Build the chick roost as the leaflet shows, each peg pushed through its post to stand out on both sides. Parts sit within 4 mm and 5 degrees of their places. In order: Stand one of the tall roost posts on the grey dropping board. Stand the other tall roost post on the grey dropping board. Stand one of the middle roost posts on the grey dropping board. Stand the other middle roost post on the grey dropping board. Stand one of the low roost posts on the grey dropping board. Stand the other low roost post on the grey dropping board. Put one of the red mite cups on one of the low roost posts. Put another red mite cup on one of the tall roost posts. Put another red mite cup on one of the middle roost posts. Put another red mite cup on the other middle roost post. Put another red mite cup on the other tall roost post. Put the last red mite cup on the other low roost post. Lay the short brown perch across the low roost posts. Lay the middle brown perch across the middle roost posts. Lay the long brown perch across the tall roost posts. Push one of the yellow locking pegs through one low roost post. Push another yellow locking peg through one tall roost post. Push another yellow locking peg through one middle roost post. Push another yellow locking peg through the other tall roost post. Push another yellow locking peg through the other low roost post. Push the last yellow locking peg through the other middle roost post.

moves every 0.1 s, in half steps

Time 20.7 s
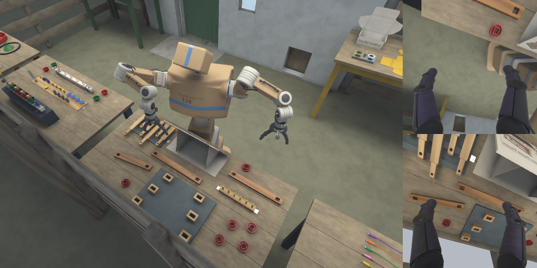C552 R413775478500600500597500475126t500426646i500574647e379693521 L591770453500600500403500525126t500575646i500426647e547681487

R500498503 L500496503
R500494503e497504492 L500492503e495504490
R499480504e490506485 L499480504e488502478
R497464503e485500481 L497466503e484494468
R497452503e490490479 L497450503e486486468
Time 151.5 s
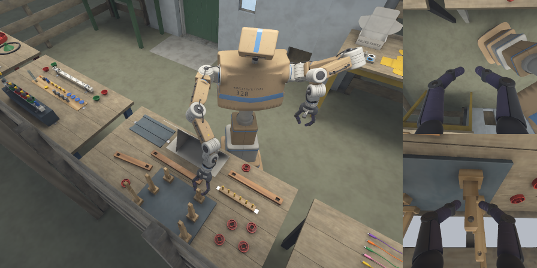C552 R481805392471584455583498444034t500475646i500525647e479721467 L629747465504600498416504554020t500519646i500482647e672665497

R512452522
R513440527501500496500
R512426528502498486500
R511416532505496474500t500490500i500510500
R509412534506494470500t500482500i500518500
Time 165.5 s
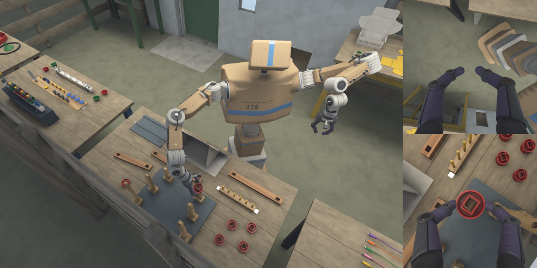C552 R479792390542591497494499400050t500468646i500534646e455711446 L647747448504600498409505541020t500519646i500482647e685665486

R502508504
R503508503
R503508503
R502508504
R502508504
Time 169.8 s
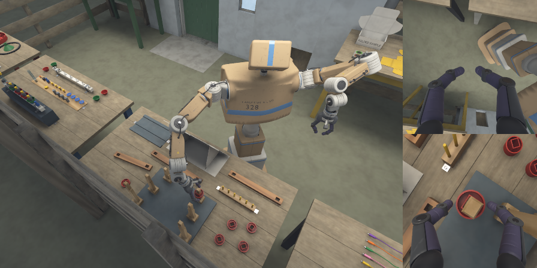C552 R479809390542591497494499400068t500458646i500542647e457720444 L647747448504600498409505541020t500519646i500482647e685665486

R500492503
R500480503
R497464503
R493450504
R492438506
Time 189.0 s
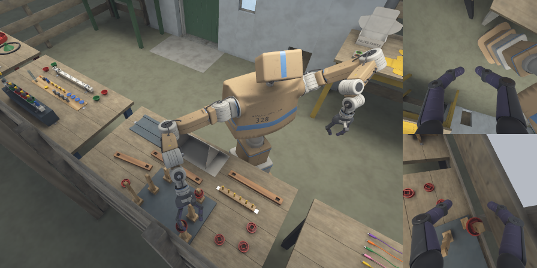C552 R480755329524573436419479446069t500457646i500543647e451713425 L668747446505600499401505516020t500519646i500482647e694666492

B517509567
B515509559
B512507546
B508504530
hold
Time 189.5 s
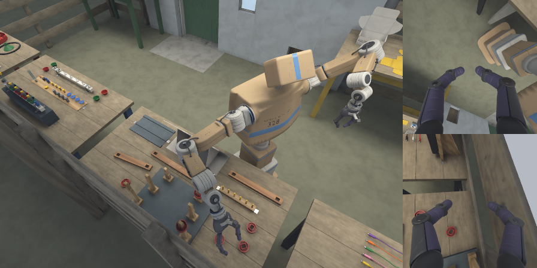C552 R519755309535573442430479432069t500457646i500543647e471713399 L681747459504600500400504497020t500519646i500482647e698665509

hold
hold
hold
hold
hold
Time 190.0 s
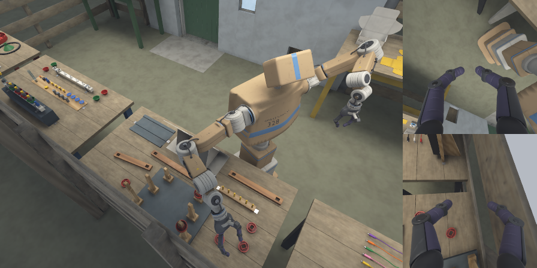C552 R519755309536573442430479431069t500457646i500543647e472713398 L681747459505600500400505497020t500519646i500482647e698666510

hold
hold
R507520510504494501500
R516548515507490504500
R525574521511484505500
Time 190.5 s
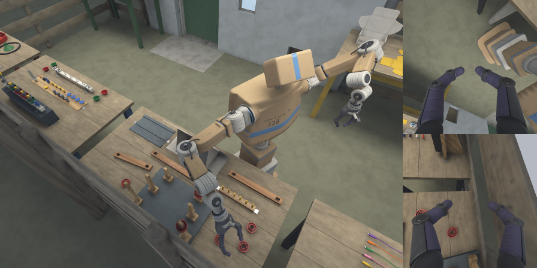C552 R520760310537575445433481429069t500457646i500543646e472713397 L681747459505600500400505497020t500519646i500482647e698665509

R529588525513480507500
R530594526516478507500
R530596529516478507500
R530596529514478505500
R530598529516478507500
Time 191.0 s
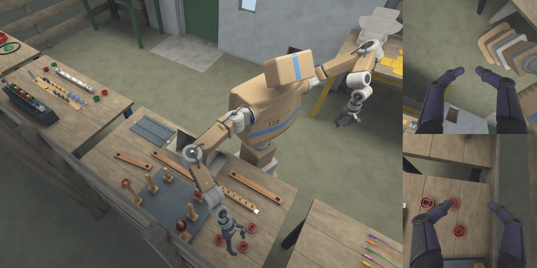C552 R528785316541583463448488415069t500457646i500543647e477714392 L681747459505600500400505497020t500519646i500482647e698665510

R530596526516478507500
R530596526516478507500e555516456
R529590525513480507500e557518460
R525580523511482505500
R520562519510486504500
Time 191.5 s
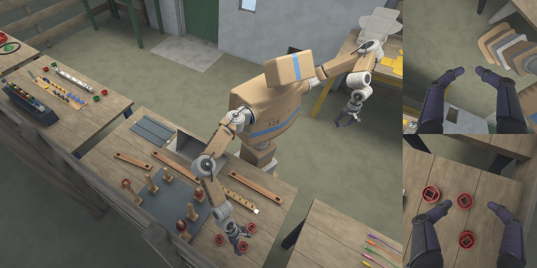C552 R536810322541589482465497406069t500457646i500543646e490718382 L681747459505600500400505497020t500519646i500482647e698666510

R515546517507490504500
R510524510503494503500
hold
hold
hold
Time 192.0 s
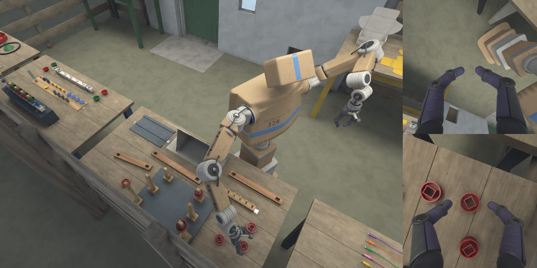C552 R538817324540591487470500405069t500457646i500543646e495722379 L681747459505600500400505497020t500519646i500482647e698665510

hold
hold
R499494501
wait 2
R500496503
hold
R503500503
R503516503
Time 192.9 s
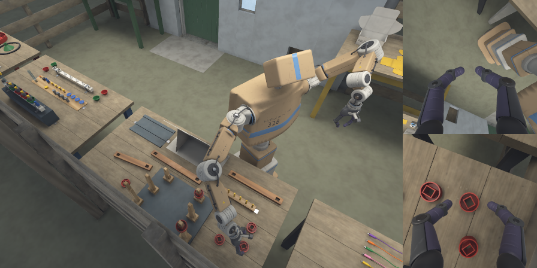C552 R537817324540591487470500405069t500457646i500543646e495722379 L681747459505600500400505497020t500519646i500482647e698665510

R503534503
R502544504
R502542504
R500534503
R500524503
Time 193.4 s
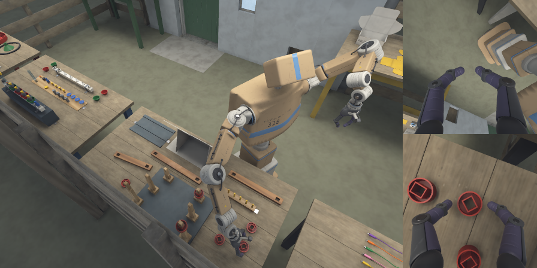C552 R538827324540591488470500405069t500457646i500543646e499728378 L681747459505600500400505497020t500519646i500482647e698666510

R500518503
R502516504
R500510503
R500506503
hold
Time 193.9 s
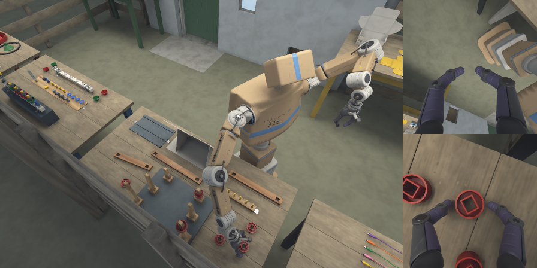C552 R538832324540591487470500405069t500457646i500543646e501731378 L681747459505600500400505497020t500519646i500482647e698665510

hold
R500496503501500499500
Rt500506500i500494500
Rt500512500i500488500
R502498504t500512500i500488500
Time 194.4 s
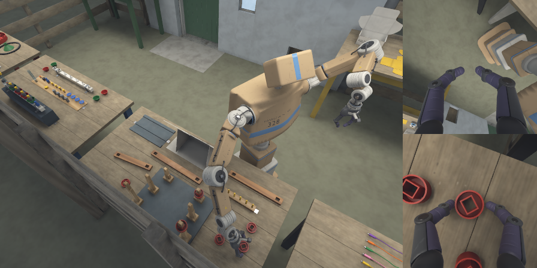C552 R538831324541590488470500405055t500465646i500537646e502732378 L681747459505600500400505497020t500519646i500482647e698665510

Rt500502500i500497500
Rt500504499i500491499
Rt500508498i500485497
Rt500511497i500482496
R500490506i500484497
R500482506t500512498i500483497
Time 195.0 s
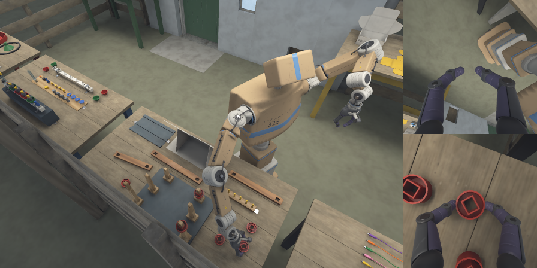C552 R538831324541591488470501405050t500468646i500534646e501731378 L681747459505600500400505497020t500519646i500482647e698666510

R500472503
R499464501
R500456503
R500454503
R500468503
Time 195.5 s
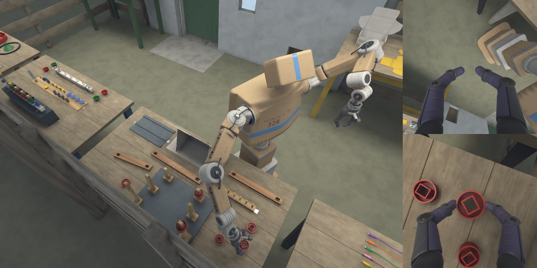C552 R538822324541590488470500405050t500468646i500534646e497726379 L681747459505600500400505497020t500519646i500482647e698665510

hold
hold
hold
R500474497499502501500
R498450487500504503500
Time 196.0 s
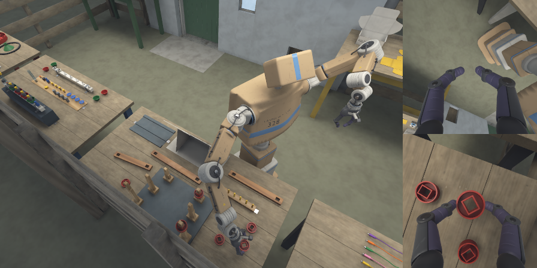C552 R538819323540591487469500405050t500468646i500534646e496724379 L681747459505600500400505497020t500519646i500482647e698666510

R497424480499506504500
R498412476499506504500
R496402472500508503500
R496404472500510503500
R496404472501510501500
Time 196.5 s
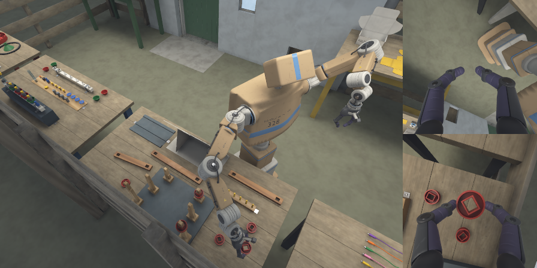C552 R536797315537592484463499407050t500468646i500534646e496715378 L681747459505600500400505497020t500519646i500482647e698665510

R495406473500510500500e520456491
R495406473500512500500
R495404473501514499500
R495412476500512497500
R498420479498512496500
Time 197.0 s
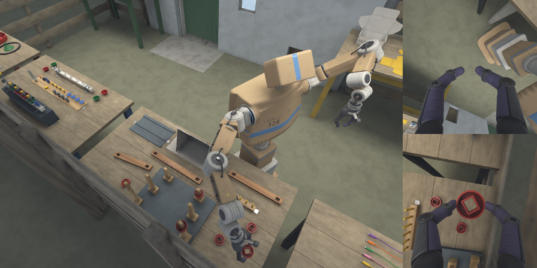C552 R535774308537591480453500412050t500468646i500534646e501704377 L681747459505600500400505497020t500519646i500482647e698666510

R498438484500510497500
R498452490500508497500
R498470496
hold
hold
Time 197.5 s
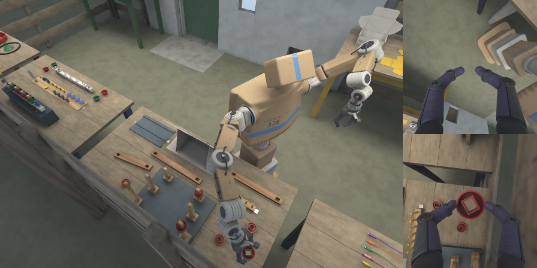C552 R534766305538590478449501414050t500468646i500534646e506700376 L681747459505600500400505497020t500519646i500482647e698666510

hold
hold
R502498507
R500500508
R500500508
R502498507
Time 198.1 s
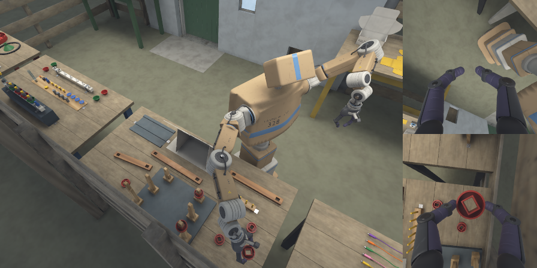C552 R534767305537590478449501414050t500468646i500534646e505700376 L681747459505600500400505497020t500519646i500482647e698666510

hold
hold
B500501498
B502504489
B503508475
B505513460
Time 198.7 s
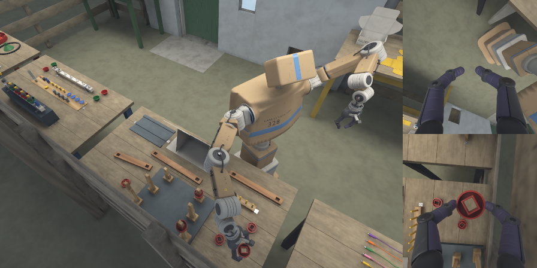C552 R528767308536590477445501416050t500468646i500534646e503700379 L682747455505600500400505501020t500519646i500482647e700666506

B507517447
B510520437
B511522430
B511525424
B511526420
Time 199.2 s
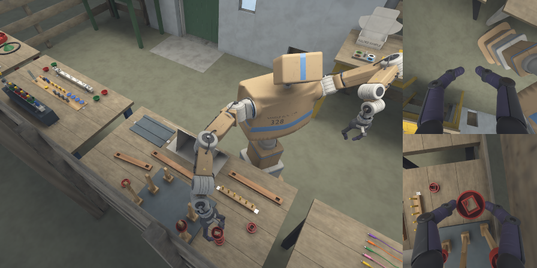C552 R499767328530590469427501432050t500468646i500534646e492700401 L684747434504600499403505525020t500519646i500482647e713666481

B511525422
B511523426
B510521432
B509519440
B507516452
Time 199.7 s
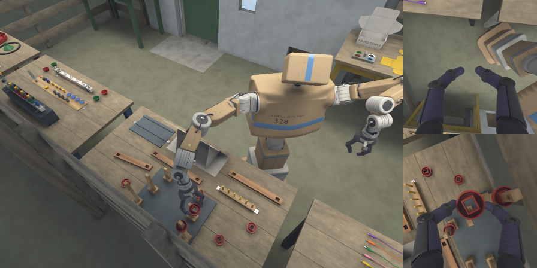C552 R476767354521590462412501452050t500468646i500534646e486700428 L680747413504600498412505548020t500519646i500482647e720666450

B505512465
B503507478
hold
hold
hold
